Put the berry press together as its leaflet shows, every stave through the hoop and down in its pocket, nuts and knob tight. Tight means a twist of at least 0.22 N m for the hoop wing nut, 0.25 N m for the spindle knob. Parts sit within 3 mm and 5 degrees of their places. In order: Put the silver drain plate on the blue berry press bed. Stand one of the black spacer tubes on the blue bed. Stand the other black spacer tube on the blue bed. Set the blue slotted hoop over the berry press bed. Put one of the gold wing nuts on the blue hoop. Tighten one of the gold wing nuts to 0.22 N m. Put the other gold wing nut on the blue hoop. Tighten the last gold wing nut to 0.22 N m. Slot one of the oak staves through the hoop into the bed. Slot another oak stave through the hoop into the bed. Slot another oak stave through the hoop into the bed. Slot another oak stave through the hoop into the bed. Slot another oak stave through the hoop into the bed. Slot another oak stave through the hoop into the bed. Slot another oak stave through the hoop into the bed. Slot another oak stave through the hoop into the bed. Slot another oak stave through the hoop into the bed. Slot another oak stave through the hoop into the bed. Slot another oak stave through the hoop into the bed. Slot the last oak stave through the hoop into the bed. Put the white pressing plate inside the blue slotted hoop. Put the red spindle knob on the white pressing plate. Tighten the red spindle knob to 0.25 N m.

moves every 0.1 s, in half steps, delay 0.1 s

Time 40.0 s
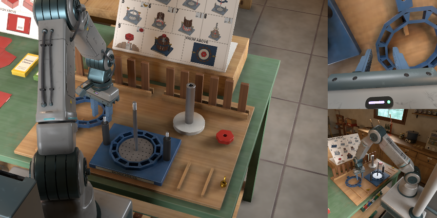C542 R450794568497600496417500556045e437665519

hold
hold
hold
R500496500
R502474498500494500500
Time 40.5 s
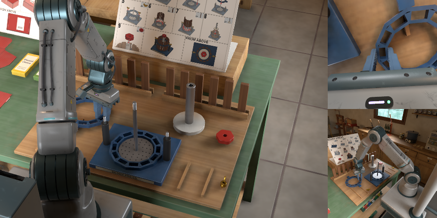C542 R450795568497600496417500556024e437666520

R506448497502486500500
R513416491502474500500
R519396488502464500500
R525384486502456500500
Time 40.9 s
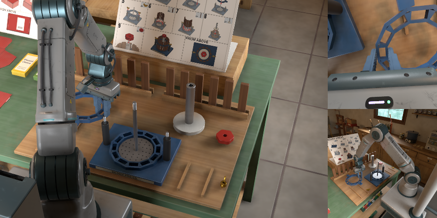C542 R452783567498600496410500545024e439657511

R527384484502454500500e514442429
R530386482502452500500
R532388481502452500500
R540390475502450500500
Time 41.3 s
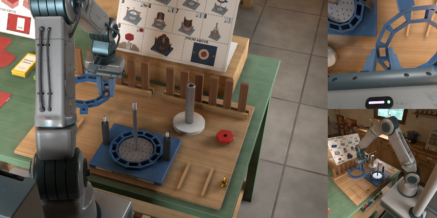C542 R458760563500600497401500512024e442645496

R547392472500448500500
R555402465500446500500
R566416459502446500500
R581450449502448502500
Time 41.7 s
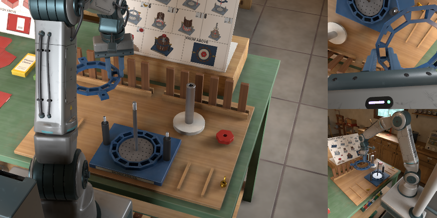C542 R466741558501600498402501480024e445640485

R589486443502448502500
R583534449502444502500
R568568460502440500500
R545596472500442500500
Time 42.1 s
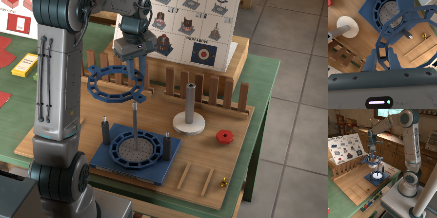C542 R483737547501600500417501444024e451637477

R525602484500450500500
R509588493500466502500
R502564498500484502500
R498534500500494500500
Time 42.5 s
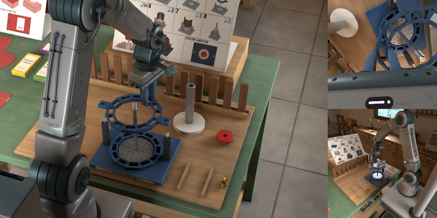C542 R490757543501600501441501419024e457641484

R498512500500498500500
hold
hold
R500506500
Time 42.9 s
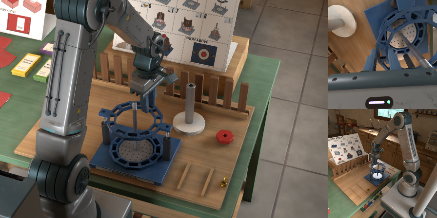C542 R489761543501600501443501418024e458642487

R500512500498500502500
R500514498
R500512500
R500512500
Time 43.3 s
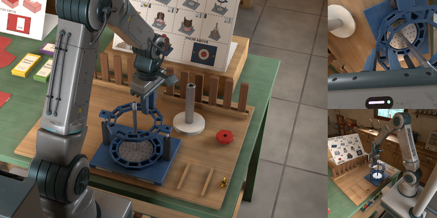C542 R490764543500600500443500418024e459643488

R500512500
R500516498
R500520498
R500524500
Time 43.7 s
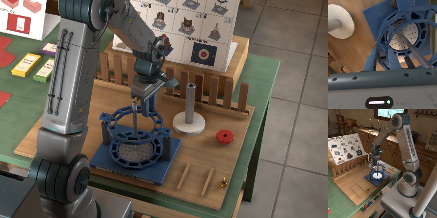C542 R490767543500600500443500418024e460644490

R500522500
R500514498
hold
hold
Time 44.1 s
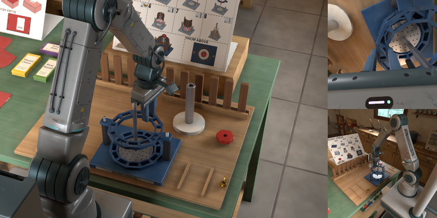C542 R490771543500600500443500418024e461646492

hold
R500500500500500500515
hold
hold
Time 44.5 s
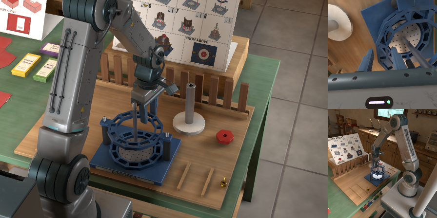C542 R490771543500600500443500418039e461646492

hold
R504490500500502500500
R512472501500506500500e491492487
R534456503500516500500e493490483
R562448503500532500500e503494486
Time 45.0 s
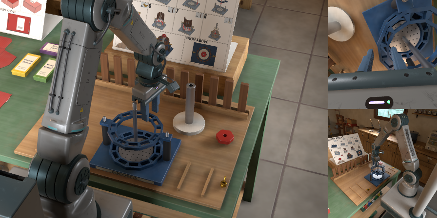C542 R491767543500600500441500419039e461645491

R589452497500546500500e517498491
R601460489500554500500e524504498
R604478477500556500500e530510505
R602502462500558500500
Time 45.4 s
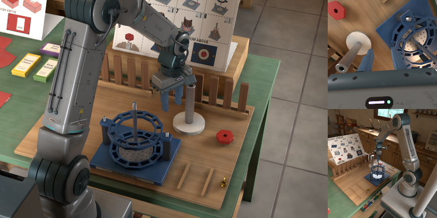C542 R512758541500600501415500447039e465645490

R591526449500556500500
R577546438500552500500
R566558431500548498500
R559562425500546498500
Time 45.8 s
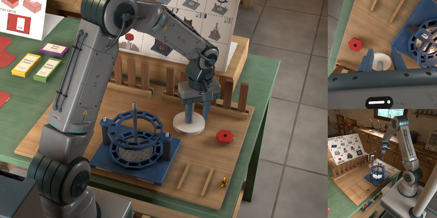C542 R527764531500600501403500478039e471648491

R553562422500544500500
R549560418500544500500
R547558418500544500500
R543554415500542500500
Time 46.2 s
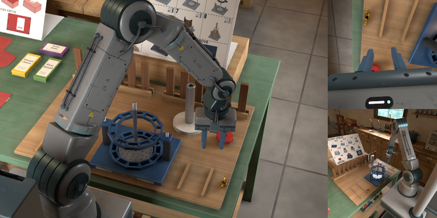C542 R539778513500600501401500513039e483654492

R534546425500538500500
R527534440498530500500
R515520461498518500500
R507508483
